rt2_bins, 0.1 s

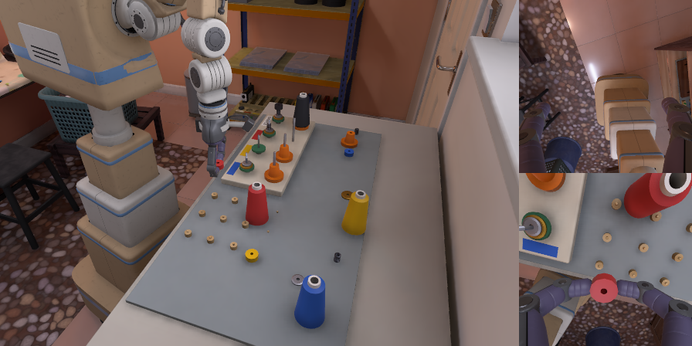R -68 -527 969, 0 1 -100, -88 -47 0, 21, tips 0 -21 130, 0 17 130. L 454 134 1057, 0 0 -100, 0 -100 0, 126, tips 0 75 146, 0 -74 147. Base. Camera -584 -1004 1480, 66 46 -60, 57 -82 0

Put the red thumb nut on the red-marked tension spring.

0 128 128 128 128 128 128 242 128 128 128 128 128 128 128 128 128 128 128 128 0 128 128 128 128 128 128 145 131 128
